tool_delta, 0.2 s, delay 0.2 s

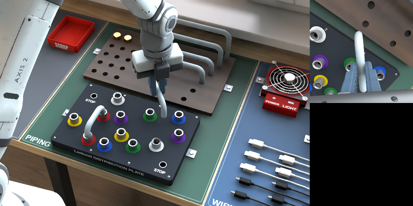R 0 858 819, 0 100 0, 96 0 29, 12. Camera 939, -1 74 67, 100 1 0

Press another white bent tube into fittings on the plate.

R471472499500500536488
